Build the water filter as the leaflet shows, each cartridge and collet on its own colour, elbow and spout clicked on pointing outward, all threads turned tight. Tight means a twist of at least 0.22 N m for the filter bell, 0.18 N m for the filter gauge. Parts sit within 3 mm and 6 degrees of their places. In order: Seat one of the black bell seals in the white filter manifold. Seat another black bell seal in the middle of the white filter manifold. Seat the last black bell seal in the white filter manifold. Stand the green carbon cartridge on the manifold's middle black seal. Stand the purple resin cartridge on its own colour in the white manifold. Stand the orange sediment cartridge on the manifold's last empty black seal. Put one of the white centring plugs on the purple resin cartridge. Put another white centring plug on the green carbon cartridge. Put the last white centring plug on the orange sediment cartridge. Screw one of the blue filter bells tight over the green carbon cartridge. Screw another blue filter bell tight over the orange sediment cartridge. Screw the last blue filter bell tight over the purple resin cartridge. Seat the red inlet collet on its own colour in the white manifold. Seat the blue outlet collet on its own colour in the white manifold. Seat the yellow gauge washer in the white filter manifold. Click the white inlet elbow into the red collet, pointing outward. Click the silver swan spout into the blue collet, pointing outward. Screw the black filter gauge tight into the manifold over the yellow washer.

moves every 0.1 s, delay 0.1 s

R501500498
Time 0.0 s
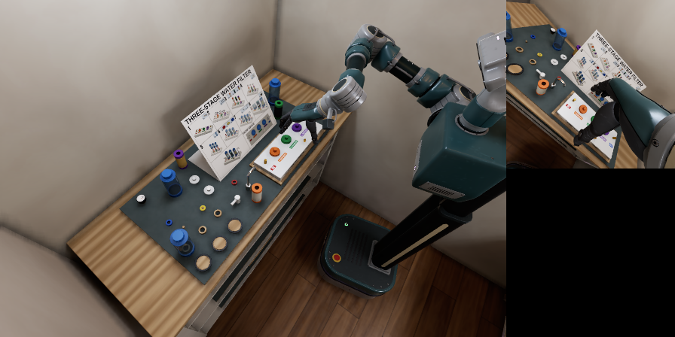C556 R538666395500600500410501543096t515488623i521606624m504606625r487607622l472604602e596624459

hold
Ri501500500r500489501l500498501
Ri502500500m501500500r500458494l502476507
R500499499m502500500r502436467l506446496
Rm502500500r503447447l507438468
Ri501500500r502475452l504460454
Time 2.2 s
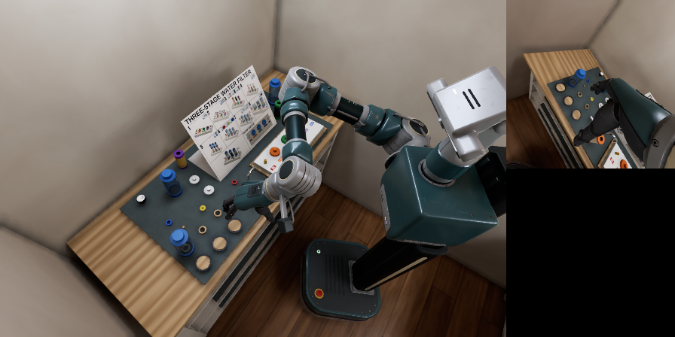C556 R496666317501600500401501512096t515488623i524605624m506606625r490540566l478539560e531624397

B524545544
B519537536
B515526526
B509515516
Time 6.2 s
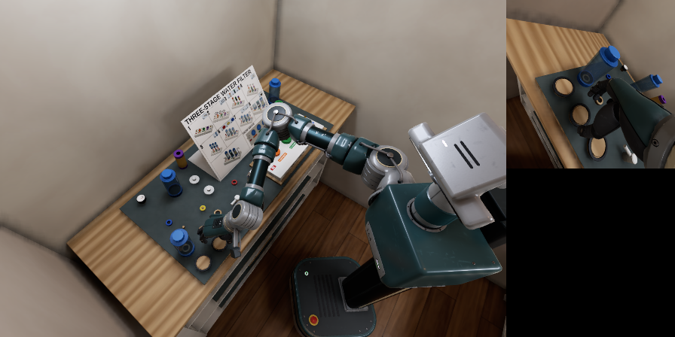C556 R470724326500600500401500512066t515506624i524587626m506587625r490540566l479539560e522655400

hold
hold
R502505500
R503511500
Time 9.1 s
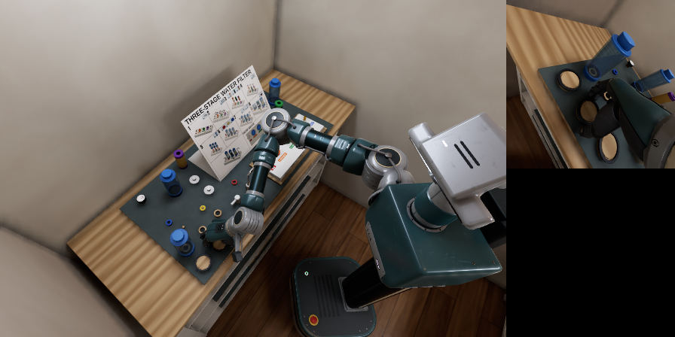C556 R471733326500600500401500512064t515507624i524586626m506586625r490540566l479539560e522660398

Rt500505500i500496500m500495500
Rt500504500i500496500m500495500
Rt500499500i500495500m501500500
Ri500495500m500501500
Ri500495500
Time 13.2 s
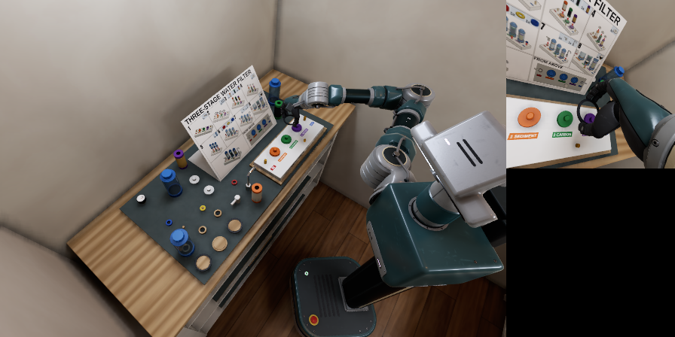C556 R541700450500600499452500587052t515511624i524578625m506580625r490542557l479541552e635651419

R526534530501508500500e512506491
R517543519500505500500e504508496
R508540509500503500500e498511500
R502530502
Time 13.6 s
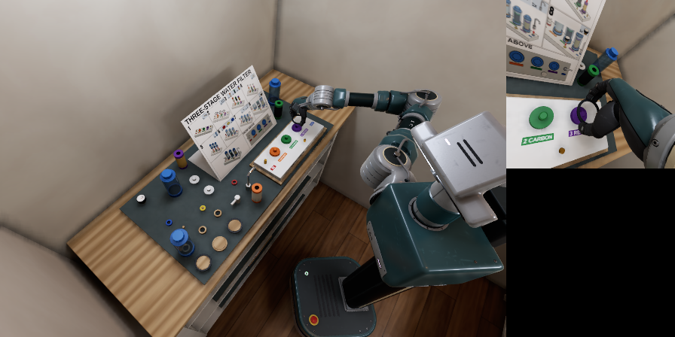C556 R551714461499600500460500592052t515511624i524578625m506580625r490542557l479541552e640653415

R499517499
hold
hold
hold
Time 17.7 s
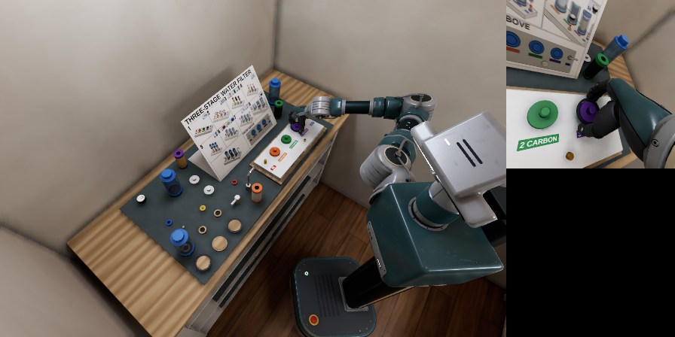C556 R551724461498600499461500592059t515509624i524583626m506584625r490541558l479541553e640657415

R503486500501500498500
R502491499r500500504l500500502
Rt500505500i500495500m500495500r500500503l500499504
hold
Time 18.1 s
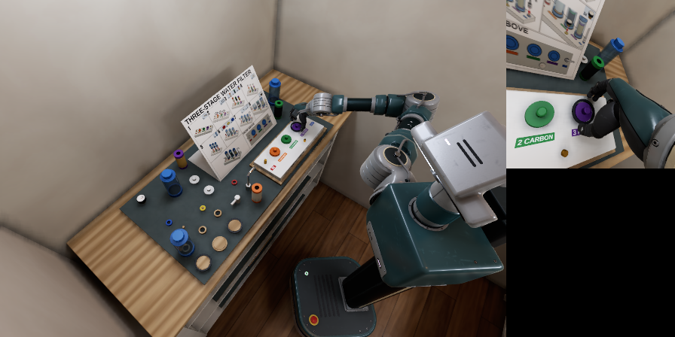C556 R552720461500600500461500592058t515510624i524583626m506583625r490540564l478540557e640655415

Rt500505500m500495500r500500502
Rt499504500i500495500m500495500
Rt499504500m500496500
Rt500504500
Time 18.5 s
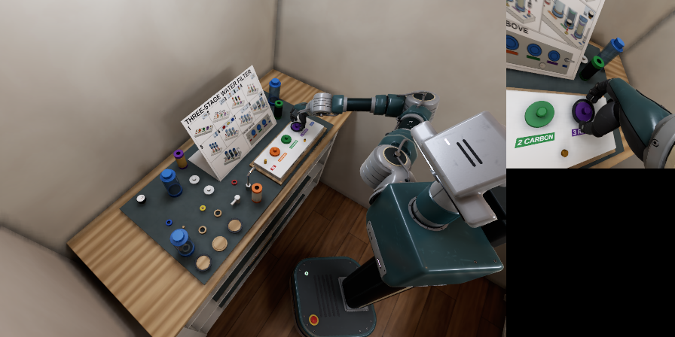C556 R552720461500600500461500592045t515516624i524576626m506576625r490540566l478539559e640655415

Rt500503500i499498500r500500499l501500500
Ri500499500m500499500r499500500
Rt500502500i500498500m500498500
Rt500501500i500500499m500499500
hold
Rt500499500i500501500m500501500
Rr501500500
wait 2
R499503499
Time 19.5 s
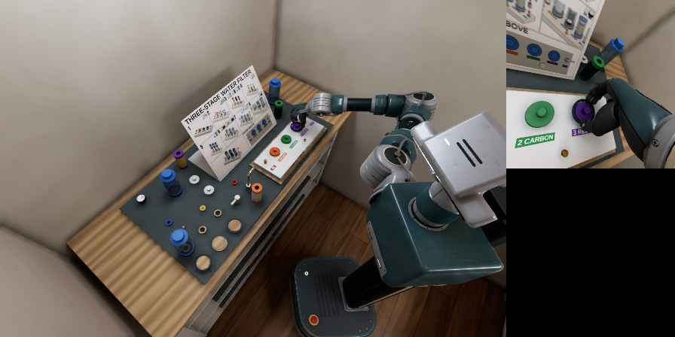C556 R552720461499600500461500592041t515519624i524575625m506575625r490540566l479539559e640655415

R499506499
R499509499
R499509498e498505501
R500511497e499507500
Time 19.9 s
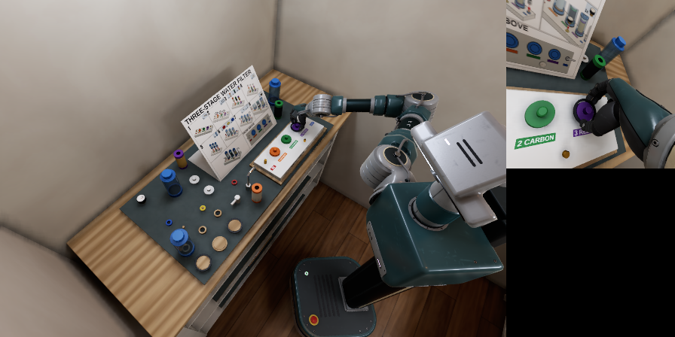C556 R552722461499600500461500592041t515518624i524575625m506575625r491540566l479539559e640655415

R500513498m500500501
R500513498
R499511498t501501500
R500511498
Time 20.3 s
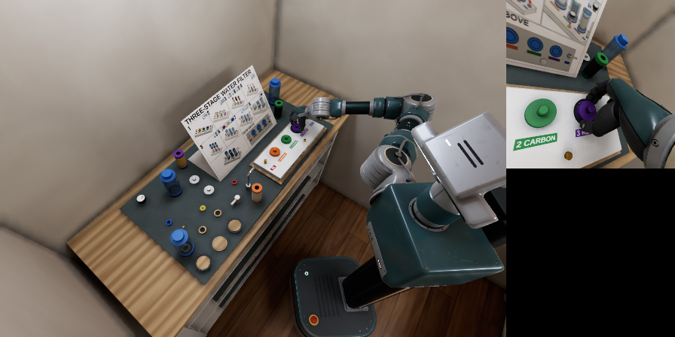C556 R552725461499600501461499592043t514517624i524575625m506575624r491540566l479539559e639657415

Rt501504500i500498500
Rt501508499i500496499m500498500r499500498l500500498
Rt502513498i499494499m500496500r500500497
Rl501500497
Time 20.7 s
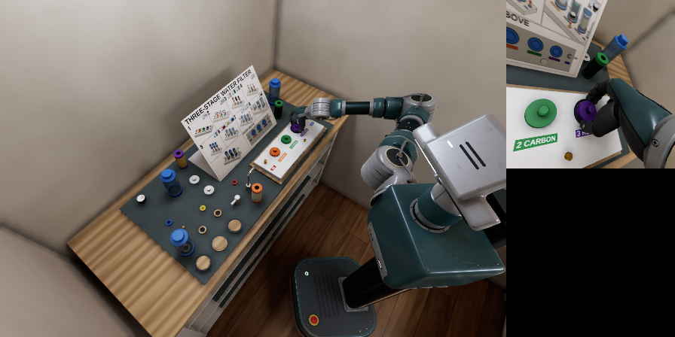C556 R551725461499600501461499592042t514517624i524574625m506575624r490540565l479539558e639657415

Rr500500497
Rr500500497l501501498
R501506498l500500498
R501498498t502512499r500500497l500500498
R500482498e504494498
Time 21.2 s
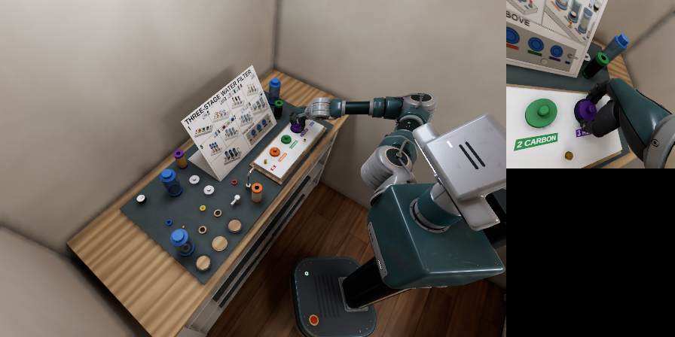C556 R551725461499600500461499592041t514518624i524574625m506575624r490540561l479540555e639657415

R499461497500501500500r500500497l500501498e503492498
R496446490500504500500t501507499m500497500l500501498e501490500
R491445481500509500500t499491501i501505501m500503501r500500504l500499504e495490505
R485451475500513500500e484492512
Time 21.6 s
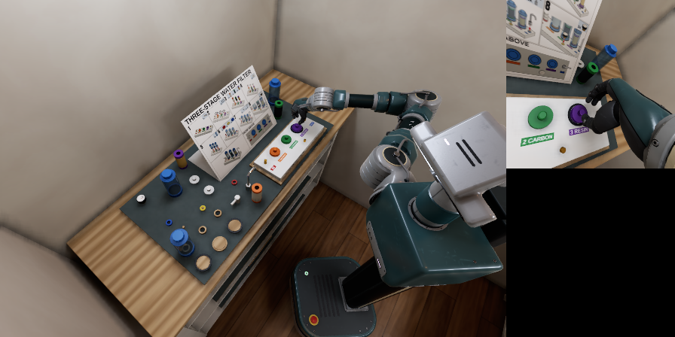C556 R551710459499600500464500593026t516529623i523569625m506571624r491540558l479540553e641654415

R488470481500511499500l500499504e486497511
Rr500500502l500500502e490498507
R499499498r500500502l500500502
hold
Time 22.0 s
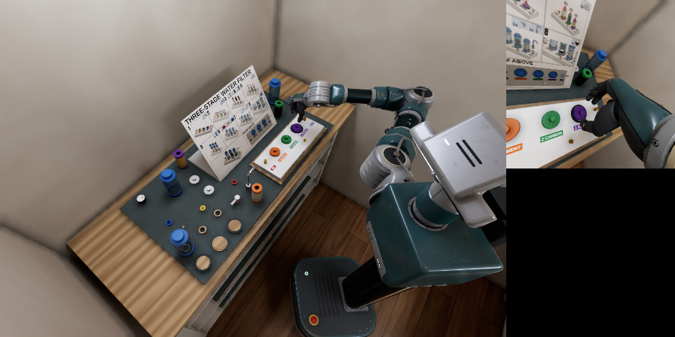C556 R547700453500600500475500597040t515519624i524574626m506575625r491540564l479539558e636652418

hold
R499500499r499501501
R499500499
R498500497499500501500
R494501494498500502500
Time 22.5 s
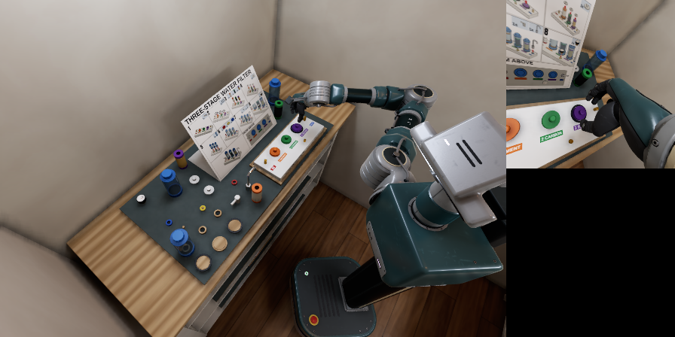C556 R547700453500600500475500597041t515519624i524574626m506575625r490540566l479539559e636652418

R489502489495500504500
R483504484493499507500
R478504479490499509500e494502504
R473504474487499511500e493500505
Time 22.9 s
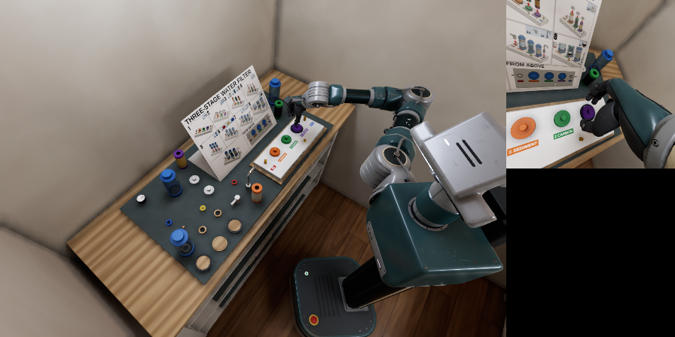C556 R542701449493599493475505597041t515519624i524575626m506575625r490540566l479539559e635653419

R468503468484499512500
R465501462481500514500
R462498457478500515500e488506507
R460494452474501516500e485504508
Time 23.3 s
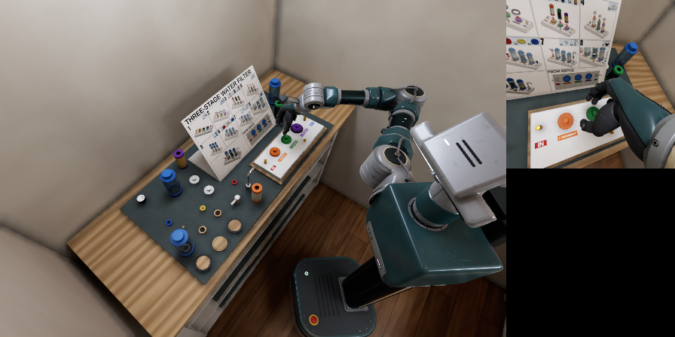C556 R529702435476592470472523593041t515519624i524575626m506575625r490540566l479539559e631654421

R459489448471502516500e485504508
R459484444468504516500e483504508
R459476442464505515500e482502509
R461471441461506513500
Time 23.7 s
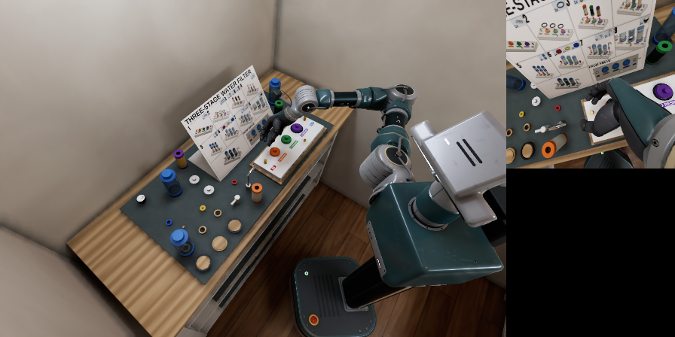C556 R512696413457566439467552579041t515519624i524575626m506575625r490540566l478539559e625655424

R463463443458507512500
R465457445455507509500
R468453449453508506500
R470450454451509503500
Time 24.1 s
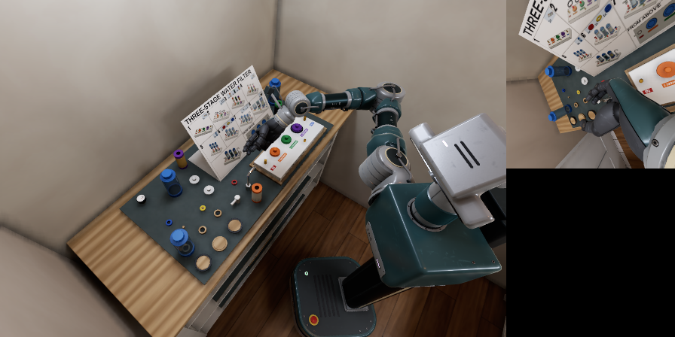C556 R496679390443516419464583542041t515519624i524575626m506575625r490540566l478539559e616656428

R472448460449509499500
R473448468447509495500
R473451475446509491500
R474456481446509488500
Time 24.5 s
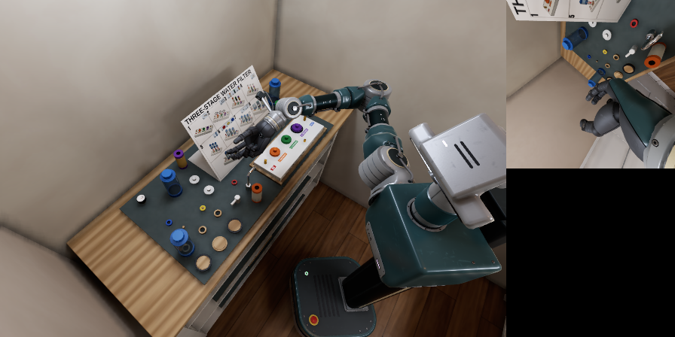C556 R483655375430461440471592474041t515519624i524575626m506575625r490540566l478539559e603656431

R474462487447509484500
R475469491448509481500
R475477494449508478500
R476486495450508475500
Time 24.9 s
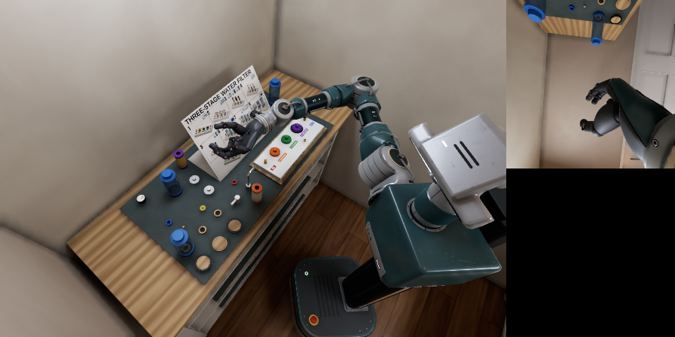C556 R471642373413453484483558420041t515519624i524575626m506575625r490540566l478539559e592652433

R477495495452508473500
R480504494454509471500
R484510492456509470500
R488517491459510468500
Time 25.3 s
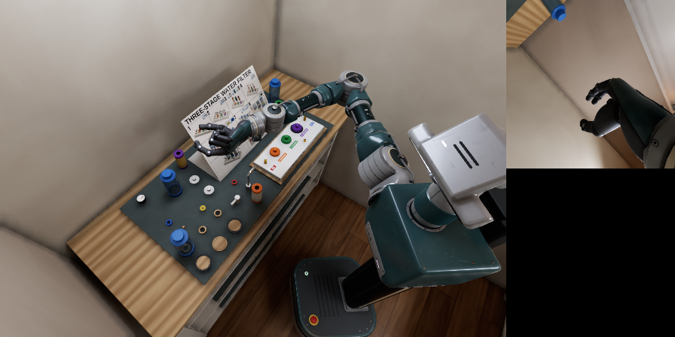C556 R462644372402491515484505401041t515519624i524575626m506575625r490540566l478539559e581648433

R492522489462510468500e480487498
R496526487465511467500
R501528485468512468500
R506530483472512468500
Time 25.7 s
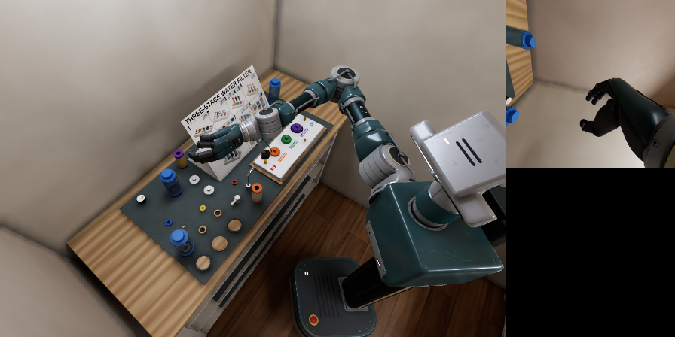C556 R460655369410538522466472410041t515519624i524575626m506575625r490540566l478539559e575644432

R511529483475512469500
R515528483478512470500e487487495
R518526484481512471500e490474495
R520522485484513472500
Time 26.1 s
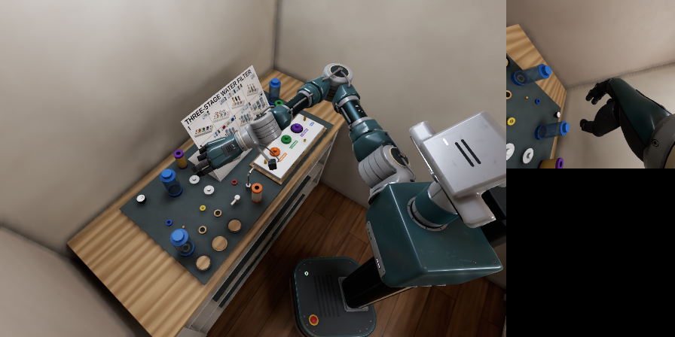C556 R465668362438577515439465429041t515519624i524575626m506575625r490540566l478539559e568641430

R522520486486513473500
R523519487489511475500
R522515489491510479500e493490496
R521512490493509481500
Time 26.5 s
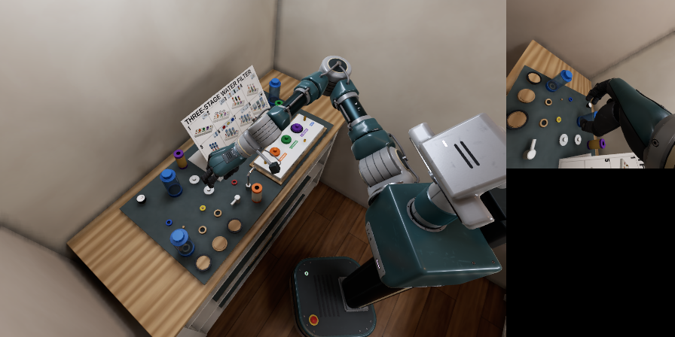C556 R474677357472596507418479447041t515519624i524575626m506575625r490541566l478539559e564633428

R519509490494508484500
R517507492496507486500
R514505494497506489500
R511504496498504492500
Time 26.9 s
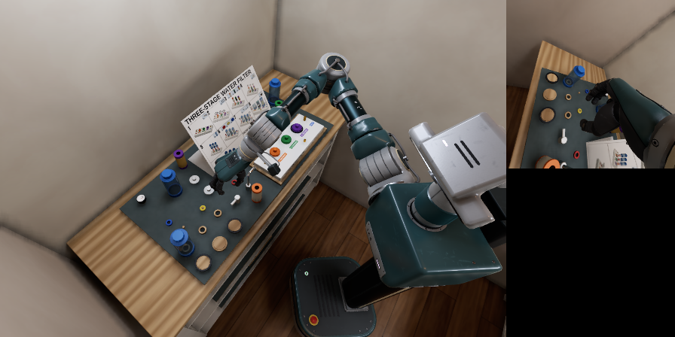C556 R482681354493600501410495457041t515519624i524575626m506575625r490541566l478539559e561630427

R507502497499503495500e500495499
R504501498500501497500
R502499498
hold
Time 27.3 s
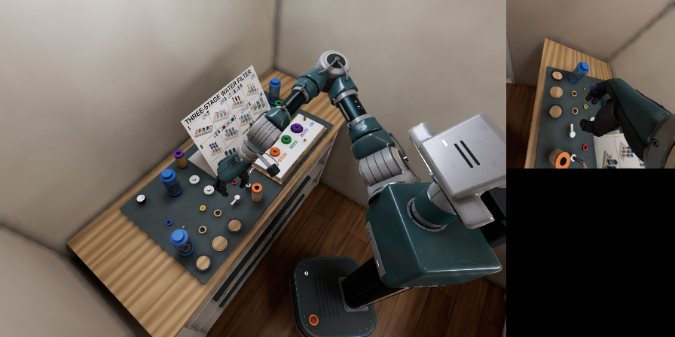C556 R485682353500600500408500461041t515519624i524575626m506575625r490541566l478539559e561627426

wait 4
R502500498
hold
hold
hold
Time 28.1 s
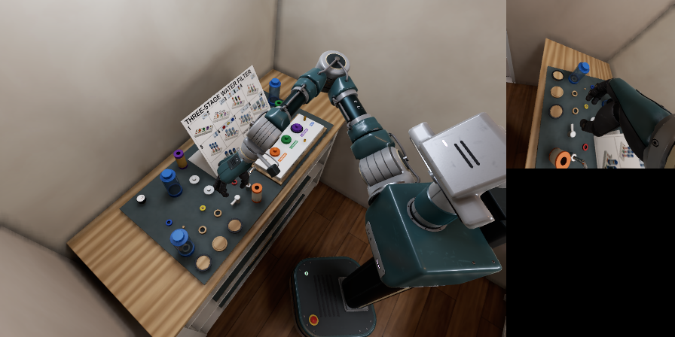C556 R485682353500600500408500460041t515519624i524575626m506575625r490541566l478539559e560627426

R500494496500504500500t500495500i500505500m500505500
R497492492500509500500t500490500i500511500m500511500e491496496
R491498483500519500500t500488500i500512500m500512500e475489487
R486510475500529500500
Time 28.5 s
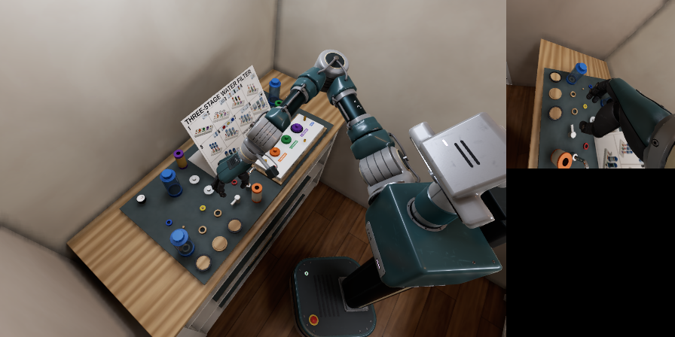C556 R484680351500600500405500468054t515513624i524582626m506582625r490541566l478539559e559626425

R482516469500535500500
R481518467500538501500
R481518467499538501500e444481446
R481518468499538501500e447487440
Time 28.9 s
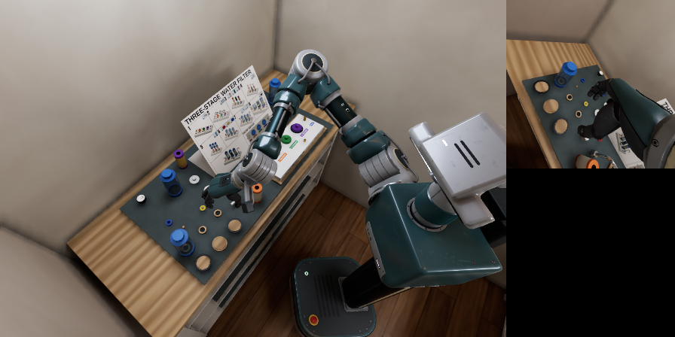C556 R476687338500600500402500521066t515506624i524587626m506587625r490541566l478539559e534616405

R481518469500538500500e451494437
R482518468500538500500e455503436
R482518468500538500500e461510437
R482519468500538500500e467515439
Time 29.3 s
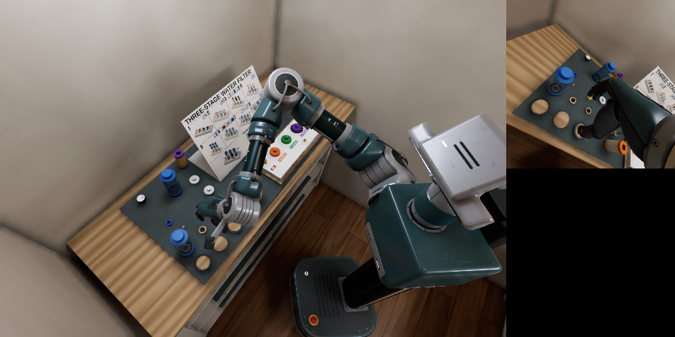C556 R469694327500600500422500562066t515506624i524587626m506587625r490541566l478539559e520615386

R482523469500537500500e471523439
R482528469500536501500e476529441
R484538472500533501500
R486544476500528501500
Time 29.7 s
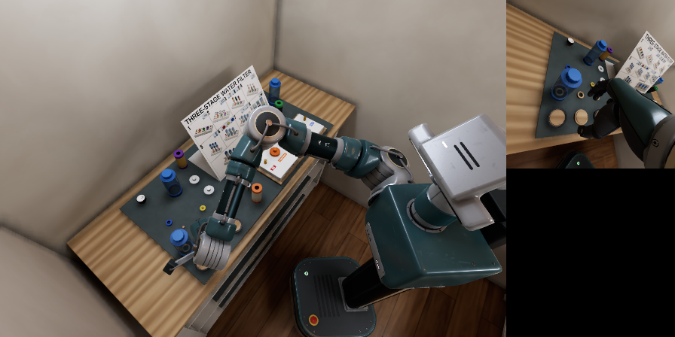C556 R461704315500600500462500593066t515506624i524587626m506587625r490541566l478539559e508623362

R491546484500519500500
R495542491500511500500
R498532496499505501500
R500521498e499512492
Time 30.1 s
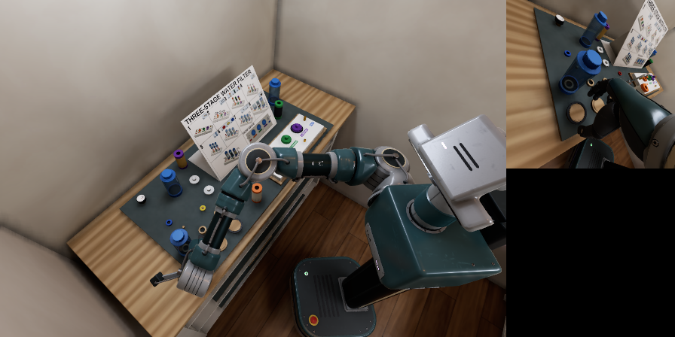C556 R458722309501600500486500599066t515506624i524587626m506587625r490541566l478539559e504639347

R500509500e499505495
hold
R501500500500500500500
hold
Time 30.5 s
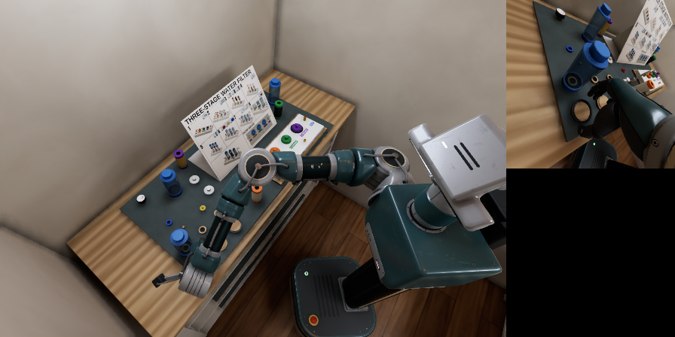C556 R458726309500600500486500599066t515506624i524587626m506587625r490541566l478539559e504642345

hold
R500504501
R499510503
R499516503
R500519501
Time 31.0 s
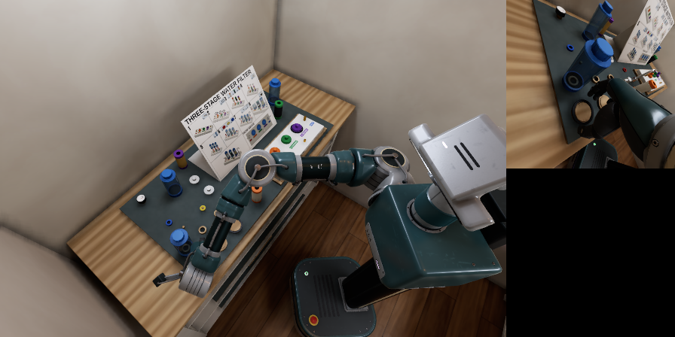C556 R457728310500600500486500599066t515506624i524587626m506587625r490541566l478539559e503643345

R501517499
R501512499e500518500
R501506499
hold
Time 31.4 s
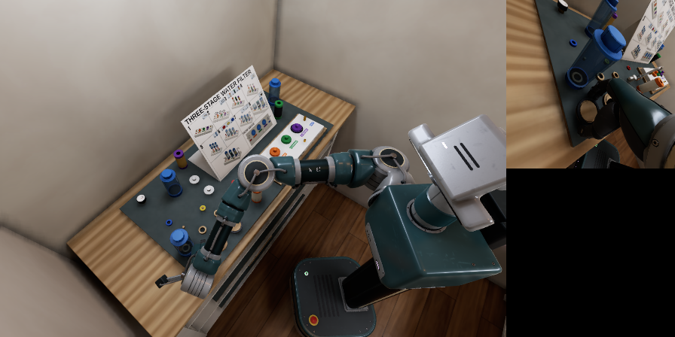C556 R457734310500600500486500599066t515506624i524587626m506587625r490541566l478539559e503648345

Rm501500501
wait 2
R501500499
R501496499t501501500
hold
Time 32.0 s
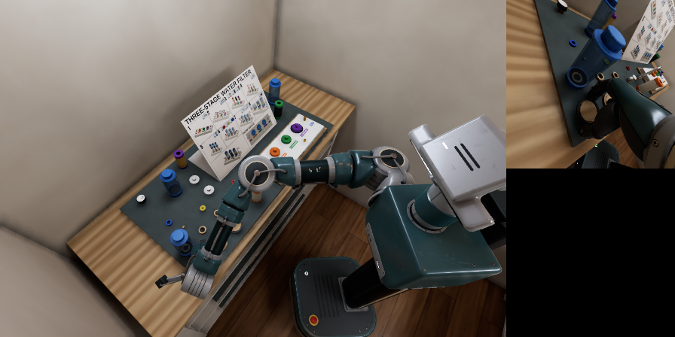C556 R457734310500600500487500599066t515506624i524587626m506587625r490541566l478539559e503649345

Rt500504500i500498500m500497500
R502498500t500506500i500496500m500495500
Ri500496500
Rt500505500i500496500m500495500
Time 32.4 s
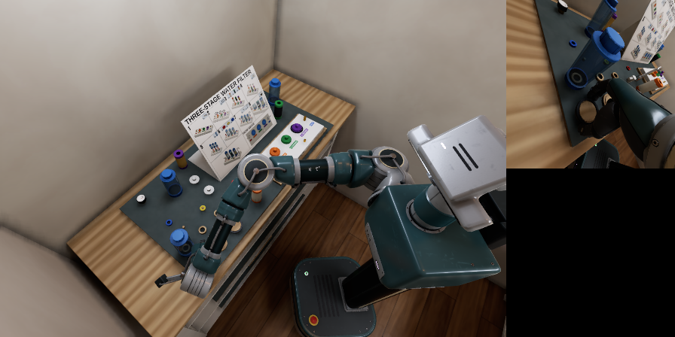C556 R457733310500600500486500599059t515510624i524585626m507584626r490541566l478539559e503649346

Rt500504500i500496500m500495500
Rt500499500i500495500m500494500
Rt500499500i500495500m500500499
Ri500495500
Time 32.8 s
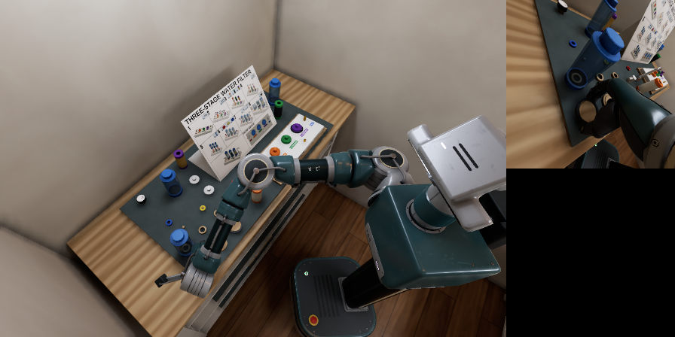C556 R457733310500600500486500599055t515510624i524580626m507580626r490541566l478539559e503649346

Ri500500499m500499499
Rt500506500i499498500m500496500
Rt500510500i499497500m499494500r500500497l501500498
Rt500509500
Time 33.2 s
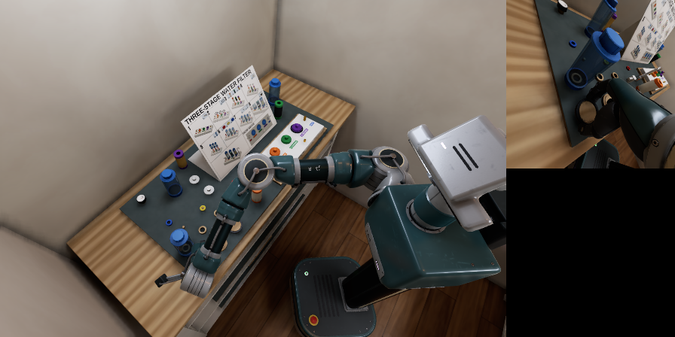C556 R457733310500600500486500599054t515510624i524579625m507580625r490541566l479539559e503649346

R502495499i500496499l501501497
R502487501m500495499r500500497l501500497
R503481511
R506482528r500500497l500500498
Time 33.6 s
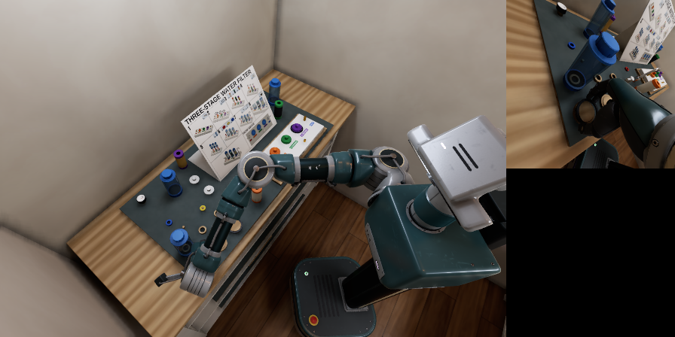C556 R457730311500600500486500599053t515511625i524578625m506579625r490540562l479539556e503647347

R509486544
R511489554r500501497l500501498e507483548
R511490557
R512491557
